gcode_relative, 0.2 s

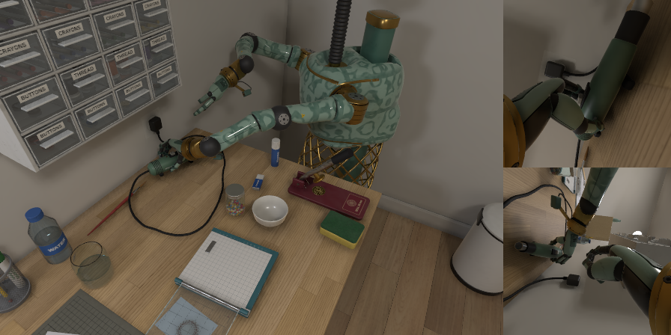R 516 24 907, 77 -18 -61, 39 89 24, 0, tips 28 66 79, 24 92 102, 4 34 53. L 638 115 779, 56 -12 -82, -38 84 -39, 38, tips 13 -10 105, 18 -60 105, 4 -61 105. Camera 577 951 1421, -19 -74 -64, -97 24 0

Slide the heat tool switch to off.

T1 G91 G1 X-2.9 Y-1.4 Z4.0 A0.6 B0.7 C-1.1 S0.0
T2 G91 G1 X0.0 Y0.1 Z0.0 A0.0 B0.0 C0.0 S23.4
